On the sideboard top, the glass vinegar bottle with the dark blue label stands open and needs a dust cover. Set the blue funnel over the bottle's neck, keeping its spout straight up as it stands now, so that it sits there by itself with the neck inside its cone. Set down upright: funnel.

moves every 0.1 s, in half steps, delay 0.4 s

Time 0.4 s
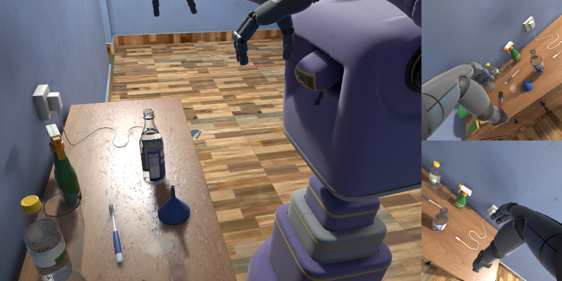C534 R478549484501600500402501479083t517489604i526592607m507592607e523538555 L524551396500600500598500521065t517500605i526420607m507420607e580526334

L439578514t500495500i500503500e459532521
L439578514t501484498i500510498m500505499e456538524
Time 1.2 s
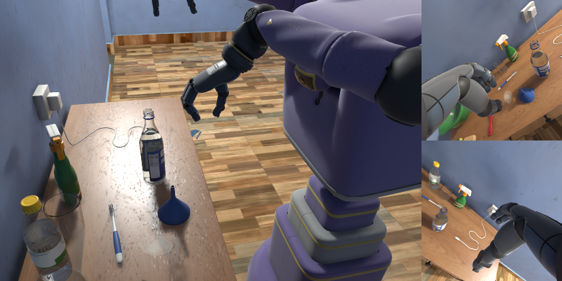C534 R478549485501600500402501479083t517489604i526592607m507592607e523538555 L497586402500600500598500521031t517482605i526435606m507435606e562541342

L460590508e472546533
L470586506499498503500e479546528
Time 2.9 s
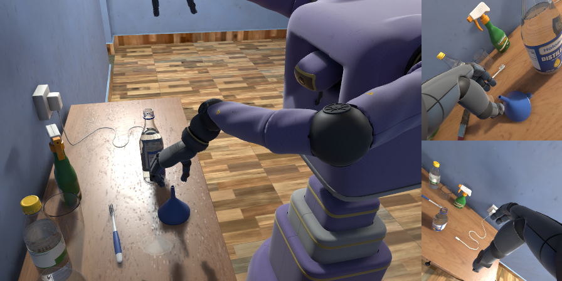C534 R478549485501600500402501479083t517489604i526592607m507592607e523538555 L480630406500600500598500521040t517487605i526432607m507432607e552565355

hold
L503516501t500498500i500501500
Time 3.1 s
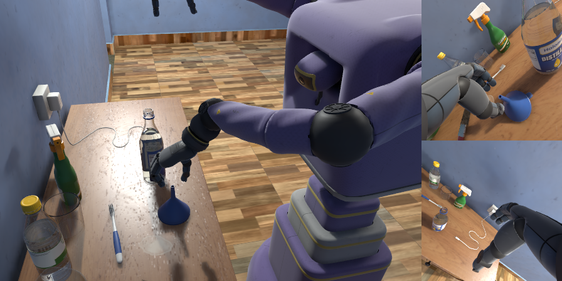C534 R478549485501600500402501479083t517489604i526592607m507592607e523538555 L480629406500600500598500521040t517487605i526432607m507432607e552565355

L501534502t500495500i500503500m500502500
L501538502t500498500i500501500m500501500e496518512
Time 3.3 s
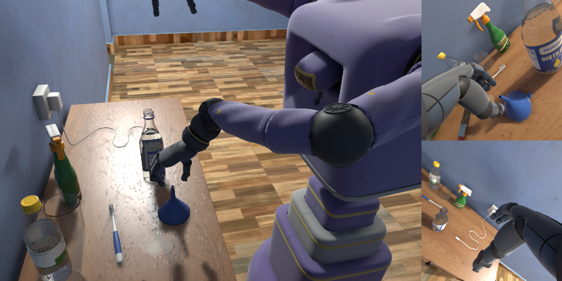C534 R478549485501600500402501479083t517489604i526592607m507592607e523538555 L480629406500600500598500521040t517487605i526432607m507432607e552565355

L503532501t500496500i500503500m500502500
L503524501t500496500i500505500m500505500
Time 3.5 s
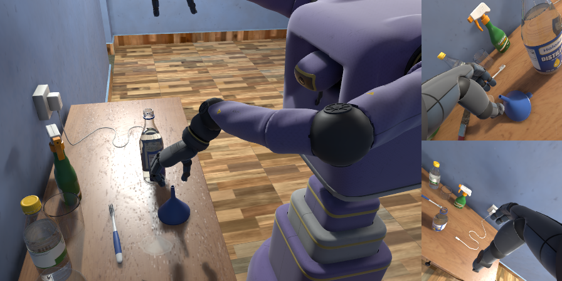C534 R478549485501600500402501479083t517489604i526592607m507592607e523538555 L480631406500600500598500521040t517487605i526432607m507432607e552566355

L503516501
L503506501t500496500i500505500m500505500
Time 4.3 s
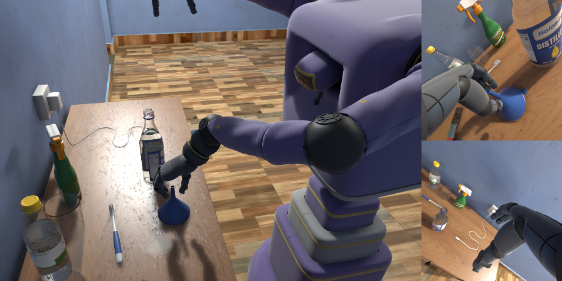C534 R478549485501600500402501479083t517489604i526592607m507592607e523538555 L480639406500600500598500521025t517480605i526439606m507439606e551570357

Lt499497500i500505500m500505500
Lt500496500i500505500m500505500
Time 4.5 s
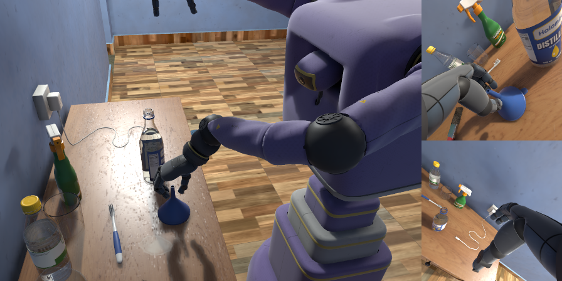C534 R478549485501600500402501479083t517489604i526592607m507592607e523538555 L480640406500600500598500521019t517477605i526443606m507443606e551570357

Lt500496500i500505500m500505500
Lt500496500i500505500m500505500
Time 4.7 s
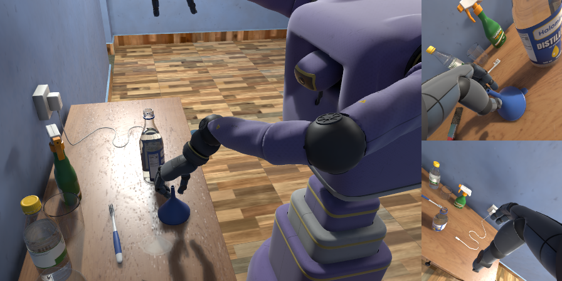C534 R478549485501600500402501479083t517489604i526592607m507592607e523538555 L480639406500600500598500521016t517476605i526445606m507445606e551570357

Lt500496500i500505500m500505500
Lt500499500i500501500m500501500
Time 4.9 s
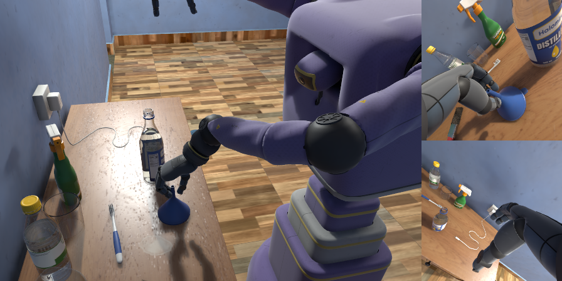C534 R478549485501600500402501479083t517489604i526592607m507592607e523538555 L480639406500600500598500521011t517474605i526448606m507448606e551570357

Lt500495498i500502498m500501499
hold
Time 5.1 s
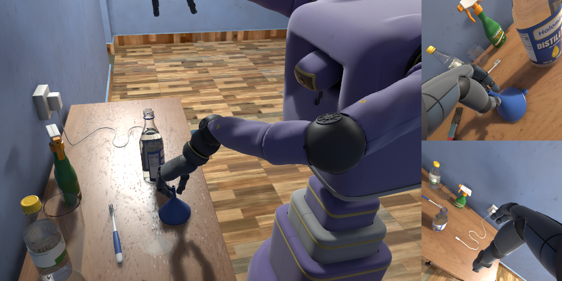C534 R478549485501600500402501479083t517489604i526592607m507592607e523538555 L480639406500600500598500521007t517472606i526450607m507450607e551570357

Lt501493498i500504498m500503499
hold
hold
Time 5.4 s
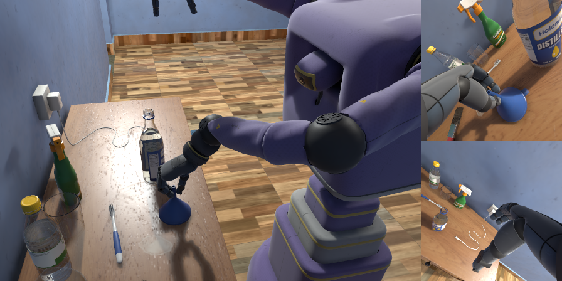C534 R478549485501600500402501479083t517489604i526592607m507592607e523538555 L480639406500600500598500521006t517473606i526451607m507451607e551570357

L502482499
L501462502
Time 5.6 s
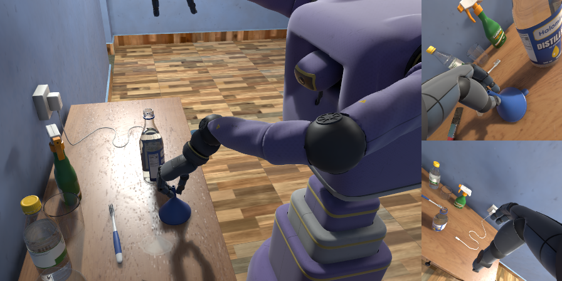C534 R478549485501600500402501479083t517489604i526592607m507592607e523538555 L480639406500600500598500521005t517471605i526451606m507451606e551570357

L499440503
L500424504e498458494
L496408512e493448503
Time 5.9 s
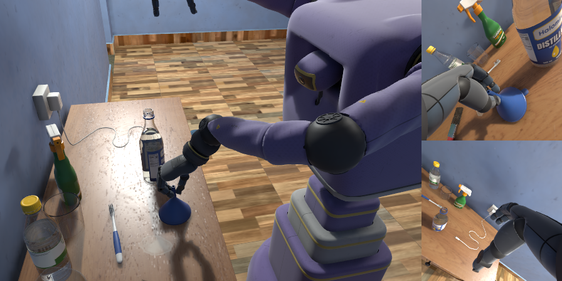C534 R478549485501600500402501479083t517489604i526592607m507592607e523538555 L480639406500600500598500521004t517471605i526452607m507452607e551570357

L490398519e491446510
L488394524e488448518
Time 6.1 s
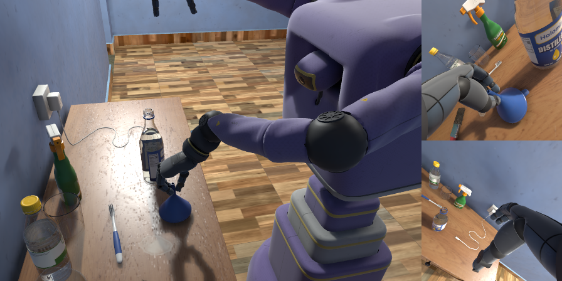C534 R478549485501600500402501479083t517489604i526592607m507592607e523538555 L480632406500600500598500521004t517471605i526452607m507452607e551567356

L489394526e490450519
L491394525e491454521
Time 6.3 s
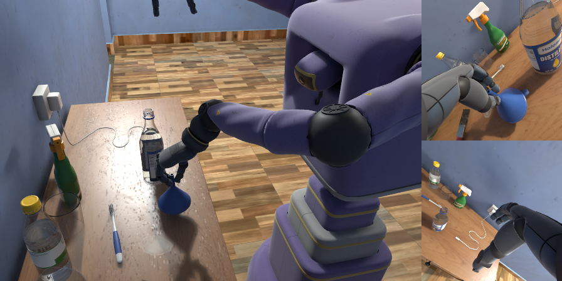C534 R478549484501600500402501479083t517489604i526592607m507592607e523538555 L480626407500600500598500521004t517471605i526452607m507452607e551561355

R504496499 L488392524e493450525
L487394527e491452532
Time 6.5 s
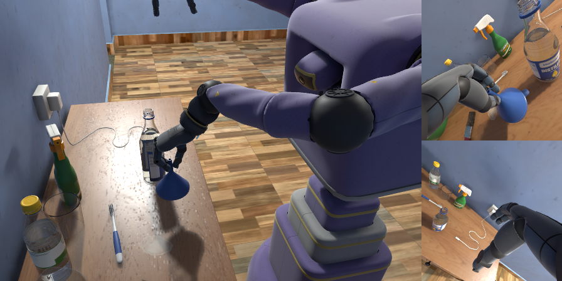C534 R478549485501600500402501479083t517489604i526592607m507592607e523538555 L478614409500600500598500521004t517471605i526452607m507452607e550555357

L485398532e489456541
L476414548e483460561
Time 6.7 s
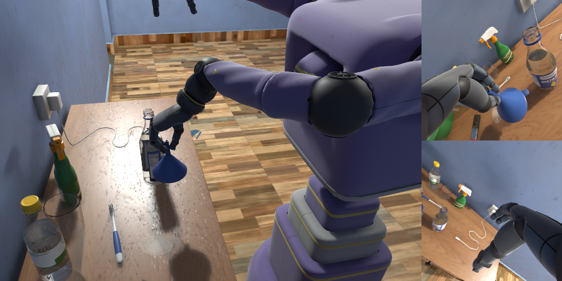C534 R478549485501600500402501479083t517489604i526592607m507592607e523538555 L477603412500600500598500521004t517471605i526452607m507452607e549550359

L468434565
L464464571
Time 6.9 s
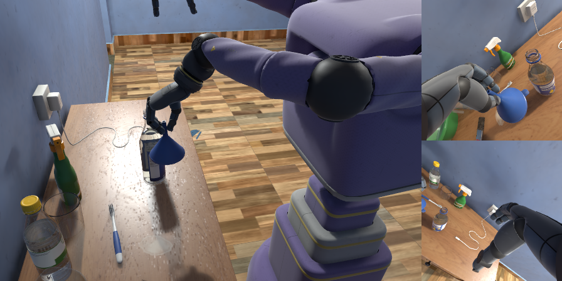C534 R478549484501600500402501479083t517489604i526592607m507592607e523538555 L475591415500600500598500521004t517471605i526452607m507452607e548544362

L467490567
L473506556
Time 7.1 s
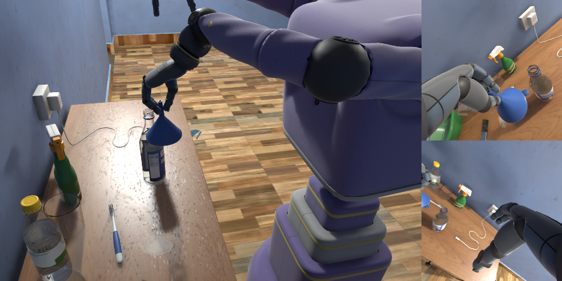C534 R478549484501600500402501479083t517489604i526592607m507592607e523538555 L473581419500600500598500521004t517471605i526452607m507452607e546539368

L480508542
L487506527
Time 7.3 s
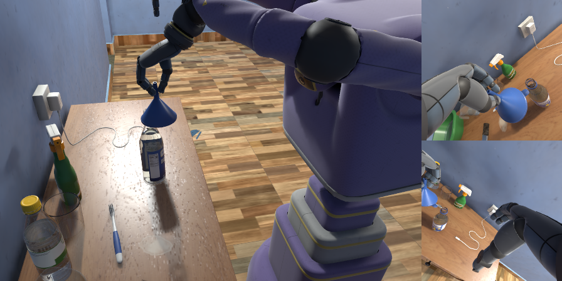C534 R478549484501600500402501479083t517489604i526592607m507592607e523538555 L469575427500600500598500521004t517471605i526452607m507452607e544538378

L492504518
hold
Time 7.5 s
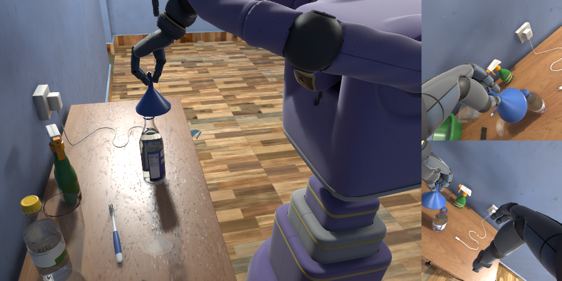C534 R478549485501600500402501479083t517489604i526592607m507592607e523538555 L465575434501600500598499521004t517471605i526452607m507452607e542539387

hold
hold
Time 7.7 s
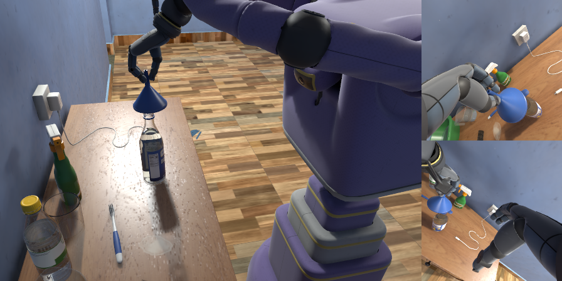C534 R478549485501600500402501479083t517489604i526592607m507592607e523538555 L463576439500600499598500521004t517471605i526452607m507452607e541540391

hold
hold
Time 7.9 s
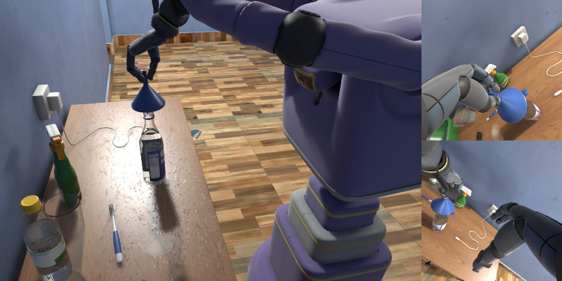C534 R478549485501600500402501479083t517489604i526592607m507592607e523538555 L462577440500600499598500521004t517471605i526452607m507452607e541540393

hold
hold
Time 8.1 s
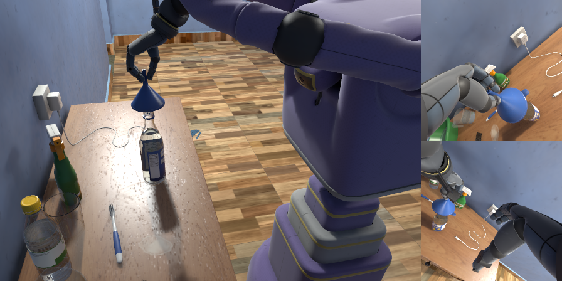C534 R478549485501600500402501479083t517489604i526592607m507592607e523538555 L462577440500600500598500521004t517471605i526452607m507452607e541540393

hold
L504518499
L504538499
L504548499
L504548499e499522496
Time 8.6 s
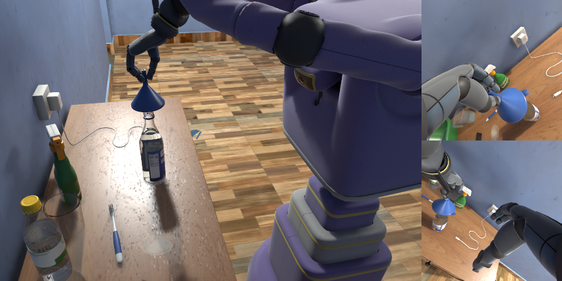C534 R478549485501600500402501479083t517489604i526592607m507592607e523538555 L462577440500600500598500521004t517471605i526452607m507452607e541540393

L504540500
L504530500
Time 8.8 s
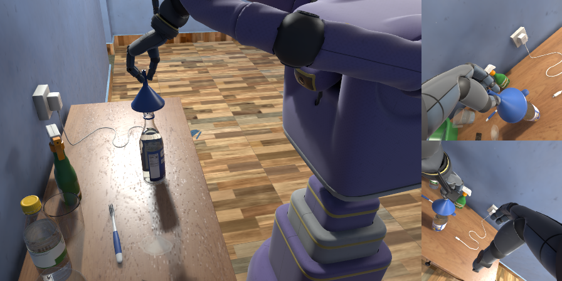C534 R478549485501600500402501479083t517489604i526592607m507592607e523538555 L462580440500600500598500521004t517471605i526452607m507452607e541543392

L504520500e495526504
L504512499e498526501
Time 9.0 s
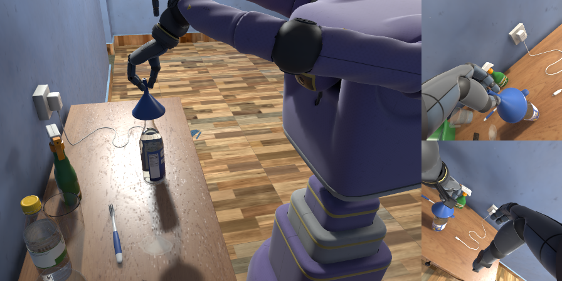C534 R478549485501600500402501479083t517489604i526592607m507592607e523538555 L462585440500600500598500521004t517471605i526452607m507452607e540545392

hold
L504500499
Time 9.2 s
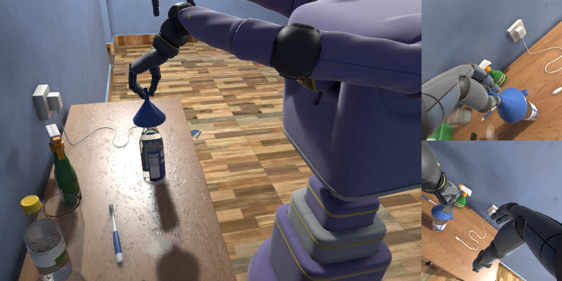C534 R478549485501600500402501479083t517489604i526592607m507592607e523538555 L462590440500600500598500521004t517471605i526452607m507452607e540547391

hold
Lt500495499i500504498
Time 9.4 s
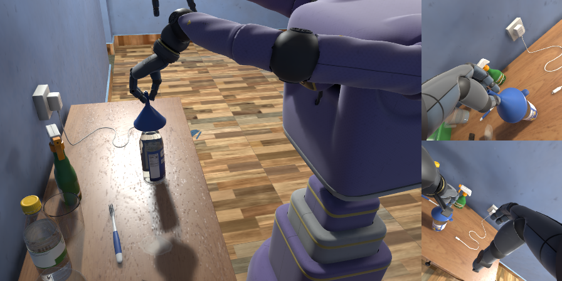C534 R478549485501600500402501479083t517489604i526592607m507592607e523537555 L462592440500600500598500521004t517471605i526452607m507452607e540549391

Lt500496499i500503499m500502499
Lt500499500i500501500m500501500
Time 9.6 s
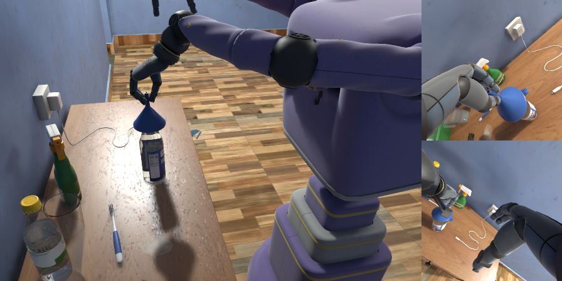C534 R478549485501600500402501479083t517489604i526592607m507592607e523537555 L462592440500600500598500521004t517471605i526452607m507452607e540549391

Lt500501500i500499500m500499500
Lt500503500i500496500m500496500
Lt500505500i500494500m500494500
Lt500507500i500490500m500490500
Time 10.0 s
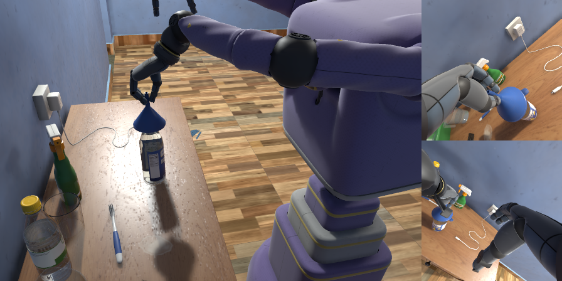C534 R478549485501600500402501479083t517489604i526592607m507592607e523537555 L462592440500600500598500521006t517472606i526451607m507451607e540549391

Lt500503500i500493500m500493500
Li500497500m500497500
L503494497t500504500i500495500m500495500
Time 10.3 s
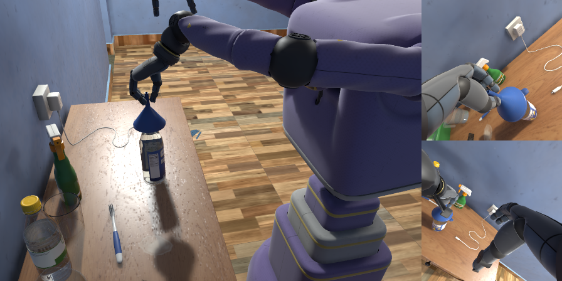C534 R478549485501600500402501479083t517489604i526592607m507592607e523537555 L462593440500600500598500521011t517474606i526448607m507448607e540550391

L503484497t500516500i500484500m500484500
L504470499t500527500i500473500m500476501
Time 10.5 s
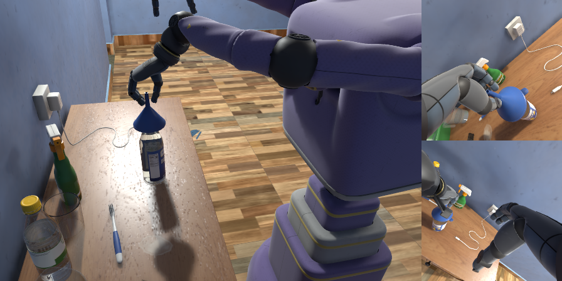C534 R478549485501600500402501479083t517489604i526592607m507592607e523537555 L462593440500600500598500521020t517478606i526443607m507443607e540550391

L504452499t500529499i500471500m500472500
L507436501t500521498m500480499
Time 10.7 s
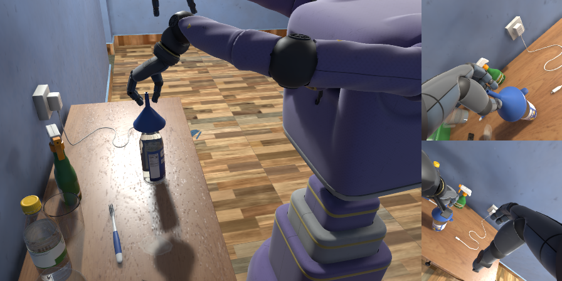C534 R478549485501600500402501479083t517489604i526592607m507592607e523537555 L462592440500600500598500521021t517478606i526441607m507441607e540550391

L521420504i500489499m500489499
L537416507
